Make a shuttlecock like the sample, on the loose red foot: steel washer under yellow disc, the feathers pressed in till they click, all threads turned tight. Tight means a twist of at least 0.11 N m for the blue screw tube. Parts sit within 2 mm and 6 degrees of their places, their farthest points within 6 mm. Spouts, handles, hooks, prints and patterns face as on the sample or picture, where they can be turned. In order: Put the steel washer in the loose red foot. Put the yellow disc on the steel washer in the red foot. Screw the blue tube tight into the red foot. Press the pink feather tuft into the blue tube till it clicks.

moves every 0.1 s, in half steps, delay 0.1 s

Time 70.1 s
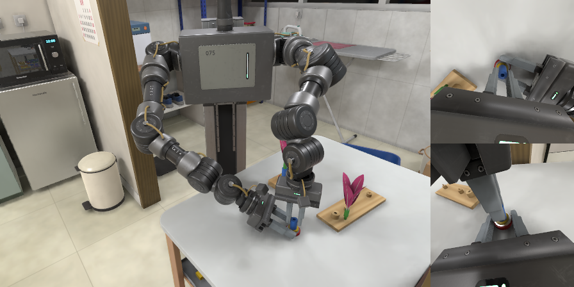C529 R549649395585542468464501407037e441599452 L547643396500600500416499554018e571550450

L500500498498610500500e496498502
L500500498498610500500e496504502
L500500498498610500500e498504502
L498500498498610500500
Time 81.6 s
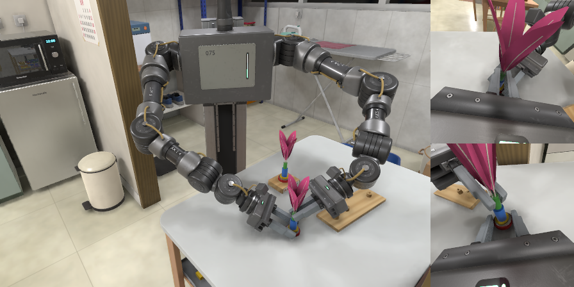C529 R549649395584542466463500407038e441599453 L545636395414547481478500598011e624577468

hold
hold
L500512500
L500518500
L500522500
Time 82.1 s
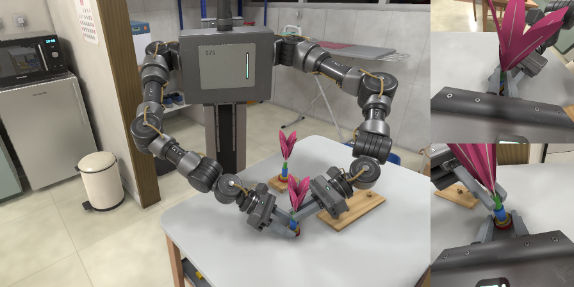C529 R549649395584542466463500407038e441599453 L545636395413546481478500598011e624577468

L500524500
L500524500
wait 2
L500516500
L500508500
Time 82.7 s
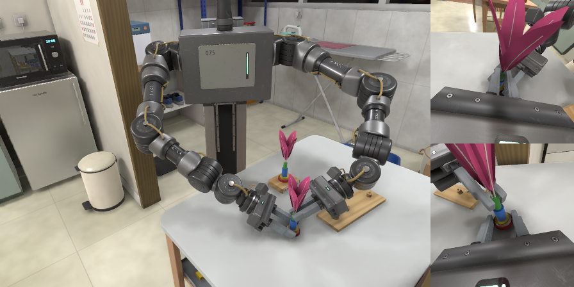C529 R549649395584542466462500407038e441599453 L545637395413546481479501598011e624578468

L500502500
L500494500
hold
hold
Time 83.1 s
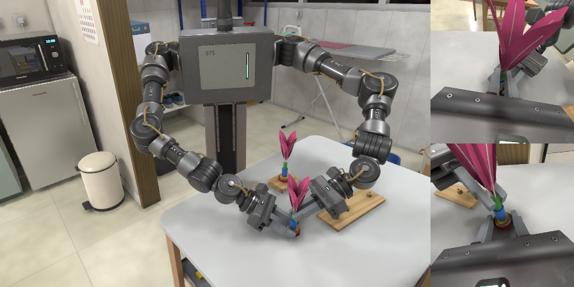C529 R549649395584542466463500407038e441599453 L545636395414547481478500598011e624577468

hold
hold
L500498500500500500530
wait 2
L500500500
